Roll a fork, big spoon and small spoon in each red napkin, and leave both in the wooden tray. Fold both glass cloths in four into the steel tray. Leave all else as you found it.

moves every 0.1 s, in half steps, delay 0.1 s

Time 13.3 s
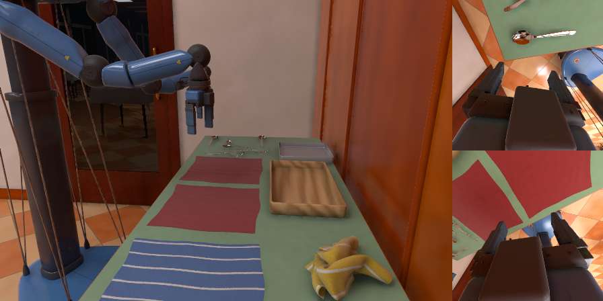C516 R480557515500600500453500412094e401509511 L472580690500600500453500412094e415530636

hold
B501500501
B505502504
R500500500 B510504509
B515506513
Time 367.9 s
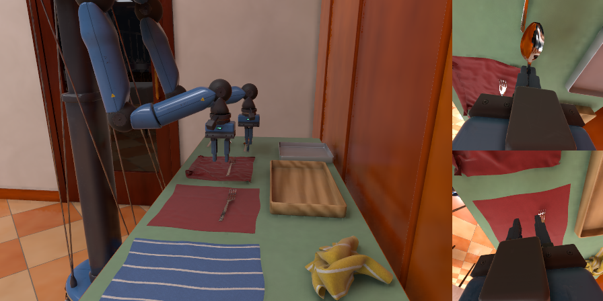C516 R496584515500600500599500487030e419544510 L525596610500600501599500488006e446542615

L450496408
L452498413
L456500421
L463498430
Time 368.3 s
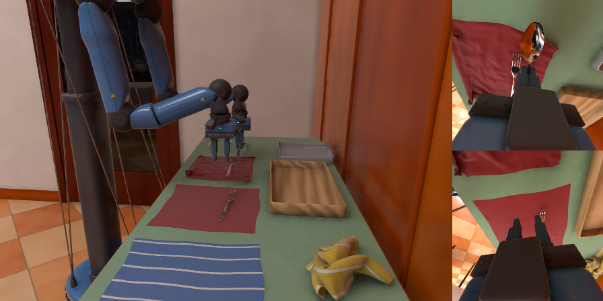C516 R496584515500600500599500487030e419544510 L513596590500600500599500488006e438543612

L470498445
L477500458500502500500
L483506471
L488514479
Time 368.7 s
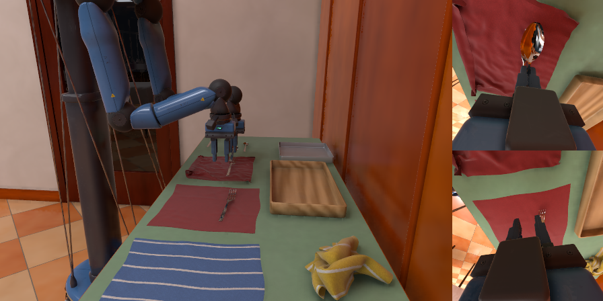C516 R496584515500600500599500487030e419544510 L507596579500600501599500487006e434544611

L491524484
L492530487
L493528489
L496526494
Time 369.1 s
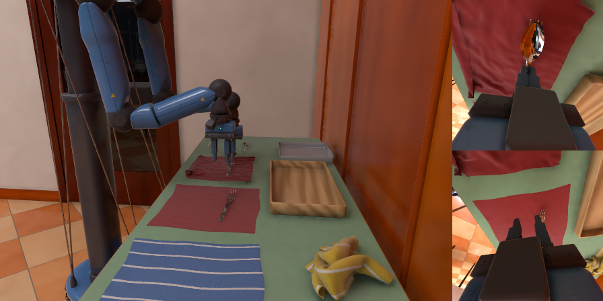C516 R496584515500600500599500487030e419544510 L505602575500600500599500487006e434544610

L499522497
L498516499
L500512500
L500510500
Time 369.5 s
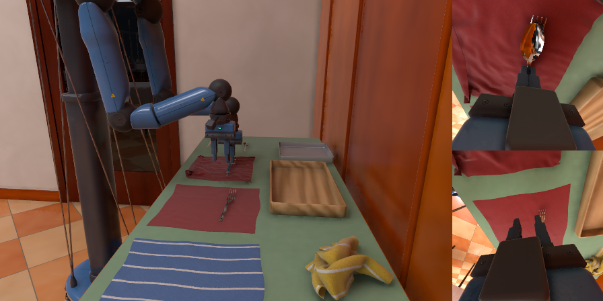C516 R496584515500600500599500487030e419544510 L505606575500600500599500487006e434544610

L500504500
hold
hold
L500500500500500500522
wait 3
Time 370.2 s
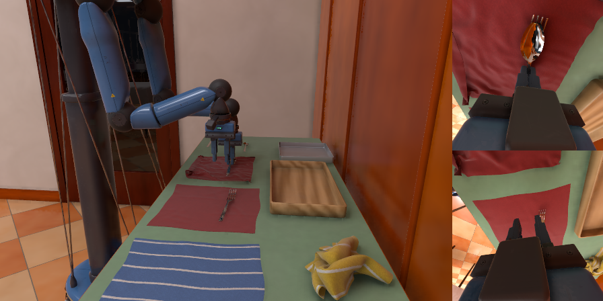C516 R496584515500600500599500487030e419544510 L505607575500600500599500487006e434544610

hold
hold
hold
hold
L499486502
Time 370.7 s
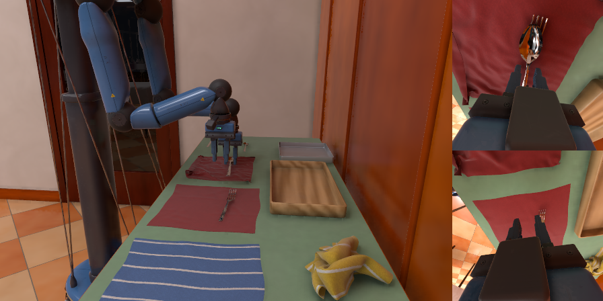C516 R496584515500600500599500487030e419544510 L505607575500600500599500487028e434544610

L499470504
L500462506
L500458506
L502464507
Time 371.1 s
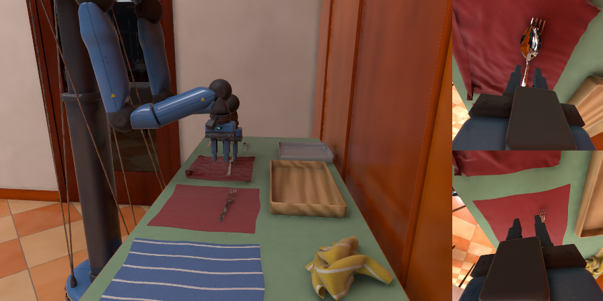C516 R496584515500600500599500487030e419544510 L505601576500600500599500487028e433544611

L501474509
L501484515
L501492522500498500500
L501496534
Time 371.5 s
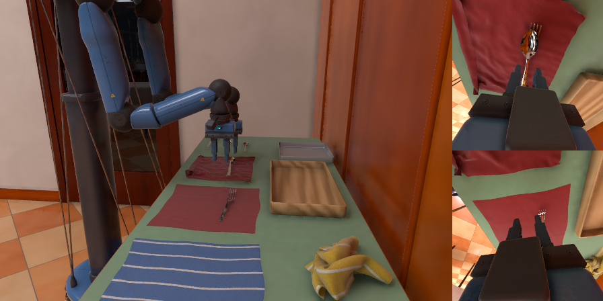C516 R496584515500600500599500487030e419544510 L505595578500600500599500487028e432544611

L500496549
L498496561500498500500
L497496569500496500500
L501496577
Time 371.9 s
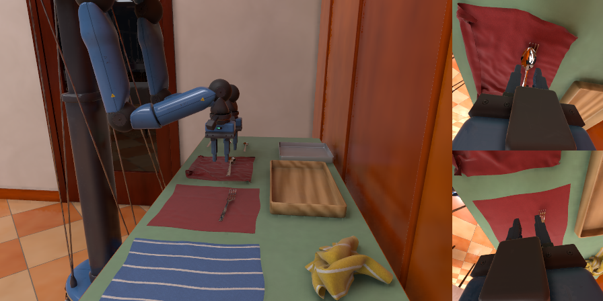C516 R496584515500600500599500487030e419544510 L505595588500600500599500488028e430544613

L500498585500498500500
L497498592502496501500
L497498599502496501500
L498498601502496501500
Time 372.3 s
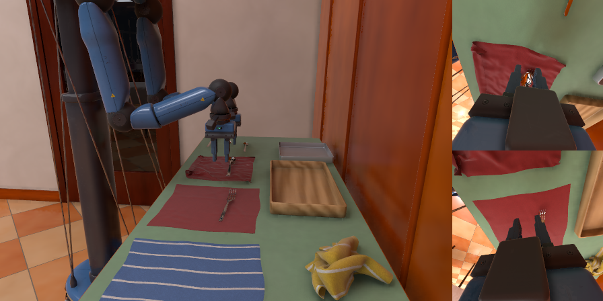C516 R496584515500600500599500487030e419544510 L505594607500600499600500491028e426545616

L498498603502496501500
L497498605503496499500
L497498607503496499500
L497498605502494501500
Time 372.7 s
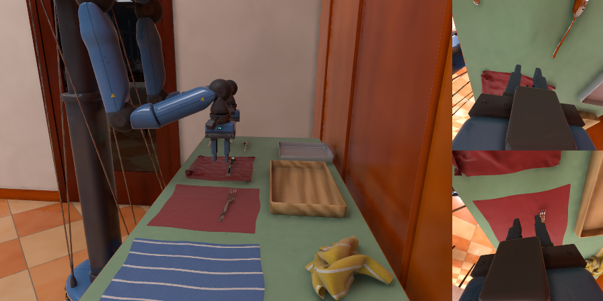C516 R496584515500600500599500487030e419544510 L504594630500600499600500494028e426545616

L498498603
L499498599502496501500
L499500595502496501500
L499500589502496501500
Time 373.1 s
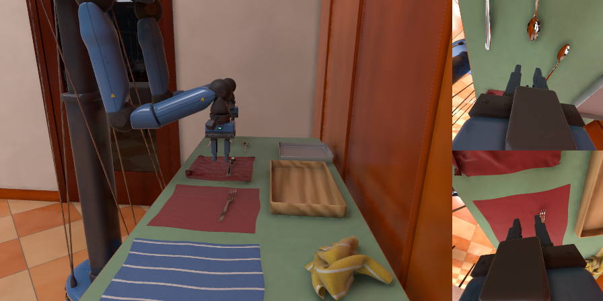C516 R496584515500600500599500487030e419544510 L504593652500600499600500497028e431544620

L499498580
L500498572500498500500
L500498561500496500503
L499498551
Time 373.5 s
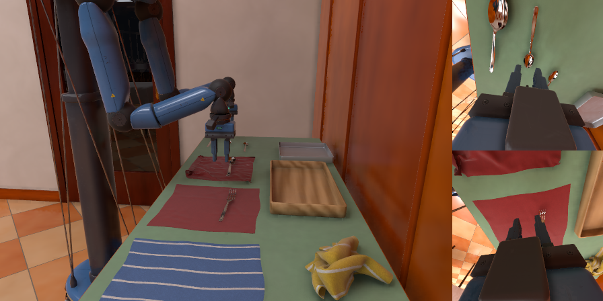C516 R496584515500600500599500487030e419544510 L503593672500600499600500500028e439542628

L499498538
L499498521
hold
hold
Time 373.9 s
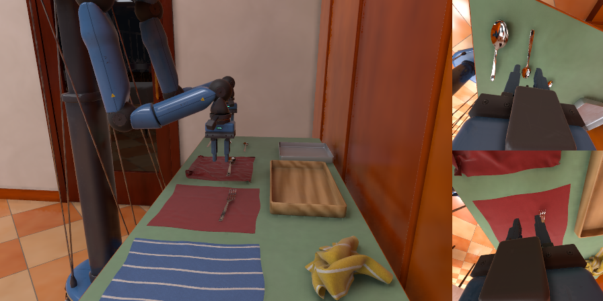C516 R496584515500600500599500487030e419544510 L503593679500600499600500501031e441542630

hold
hold
hold
L500510500
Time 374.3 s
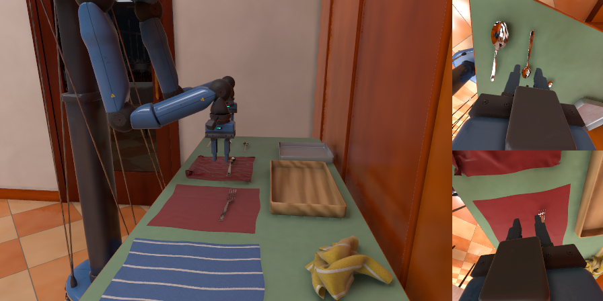C516 R496584515500600500599500487030e419544510 L503593679500600500600500501031e441542630

L500520500500498500500
L500526500
L501530503
L501534503500498500500
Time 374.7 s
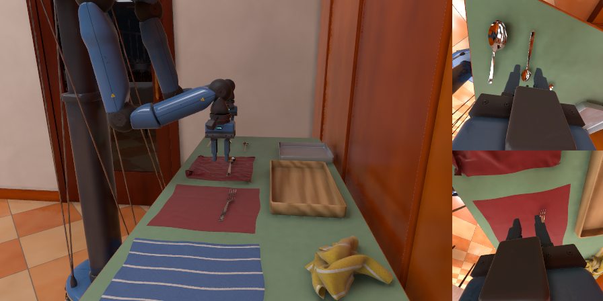C516 R496584515500600500599500487030e419544510 L503598679500600499600500502031e441542630

L499536502
L499536502
L500532500501498498497
L500524500
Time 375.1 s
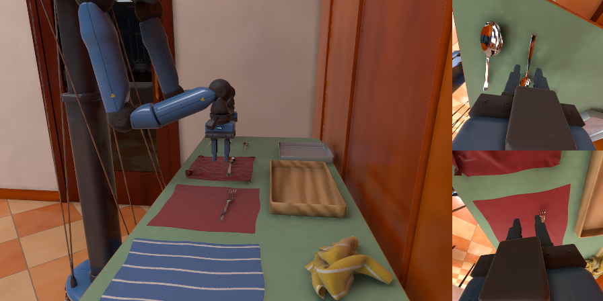C516 R496584515500600500599500487030e419544510 L503606680500600499600500503031e441542630

L500518500
L500510500
hold
hold
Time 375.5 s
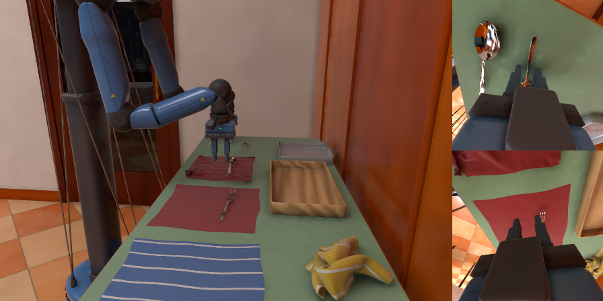C516 R496584515500600500599500487030e419544510 L503610680500600500600500503028e441542631

hold
hold
L500500500500500500494
hold
L500500500500500500494
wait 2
L500498500500500500494
hold
L500500500500500500494
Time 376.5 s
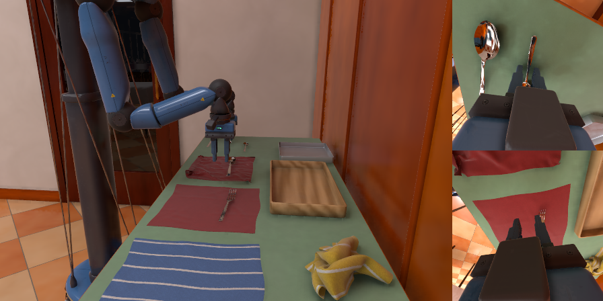C516 R496584515500600500599500487030e419544510 L503610680500600500600500503022e441542631

hold
L500498500500500500494
hold
L500500500500500500497
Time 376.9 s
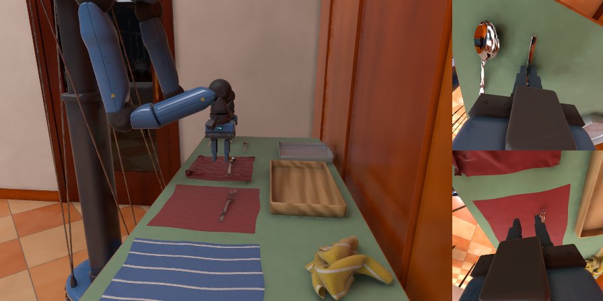C516 R496584515500600500599500487030e419544510 L503609680500600500600500503010e441542631

hold
L499500502500500500497
hold
L498500499
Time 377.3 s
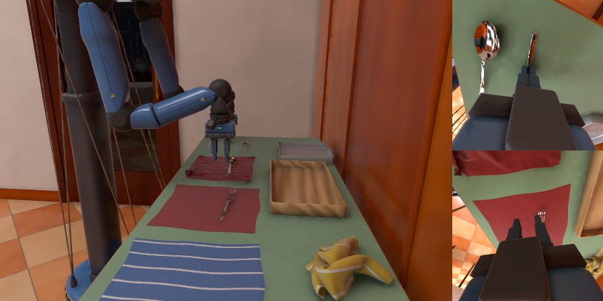C516 R496584515500600500599500487030e419544510 L503609680500600500600500503005e441542631

L498500499500500500504
hold
L500500500
hold
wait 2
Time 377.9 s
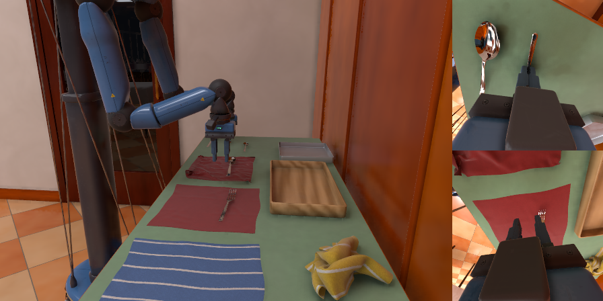C516 R496584515500600500599500487030e419544510 L503609680500600500600500503005e441542631

hold
L501488498500506500500
R502500501 L501476496500514500500
R504500501 L500468494500520500500
R503500503 L501466492500524500500
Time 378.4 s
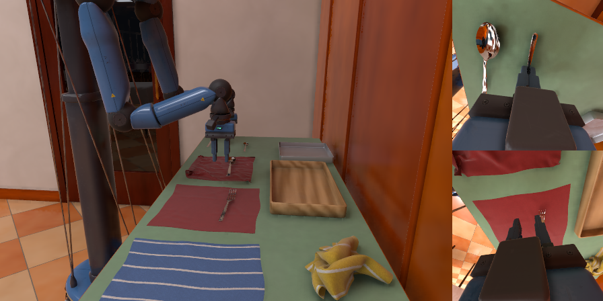C516 R496584515500600500599500487030e419544510 L503607679500600500600500498005e441542630

R503500503 L501470490500528500500
R505500504 L500476489500528500500
R505500504 L500484487500526500500
R505500504 L503492486499526502500
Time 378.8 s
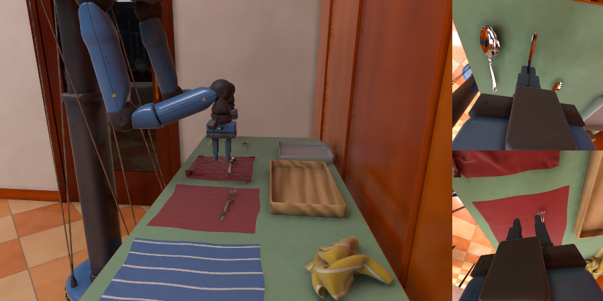C516 R497584516500600500599500487030e420544510 L504600677501600500597499476005e439542629

R505500504 L502494484499528502500
R505500504 L500494483500528500500
R505502504 L499494478500528500500
R505502504 L500494475500530500500
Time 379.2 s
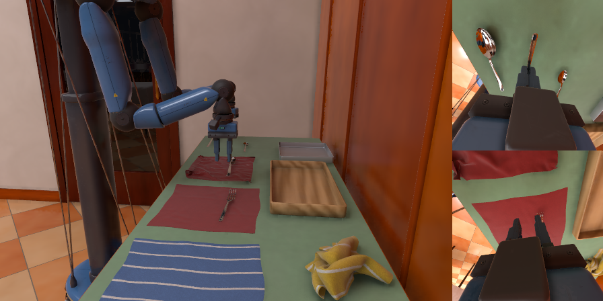C516 R498584517500600500599500487030e421544510 L504599673500600500589500455005e438543627

R505500504 L501494473500532500500
R507500505 L501496473500532500500
R507502505 L500496470500532500500
R505502504 L500496468498532499500
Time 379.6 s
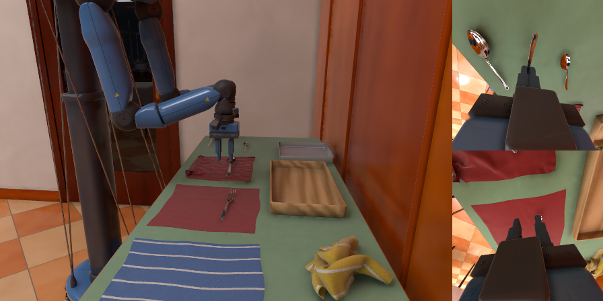C516 R500584518500600500599500487030e422544510 L504598668500600500578500437005e437543625

R505500504 L502496465498532499500
R507500505 L501496462500532500500
R507500505 L499496461500534500500
R507500505 L501494460500534500500
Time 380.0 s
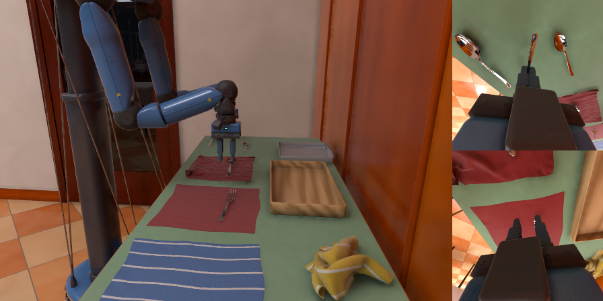C516 R501585519500600500599500487030e424543511 L504597660500600500560500420005e434544622

R506502506 L500496458500536500500
R506502506 L500496458500536500500
R507502505 L500496458498536499500
R507502505 L501496456498534499500
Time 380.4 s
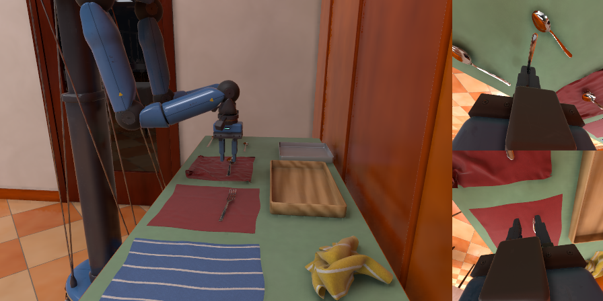C516 R503585520500600500599500487030e425543511 L504596651500600500535500406005e431544619

R506500506 L501498456500534500500
R506500506 L501496454500536500500
R507502505 L499496453500536500500
R507502505 L499498453500536500500
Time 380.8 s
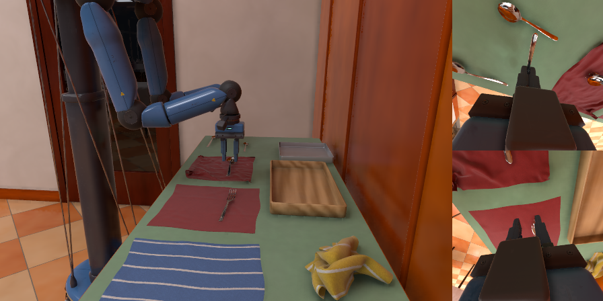C516 R504586521500600500599500487030e427543512 L505595640500600500505500400005e428545617

R506500506 L500498451498536499500
R506500506 L500498451497536501500
R506502506 L500498451499536502500
R506502506 L500498451500536500500
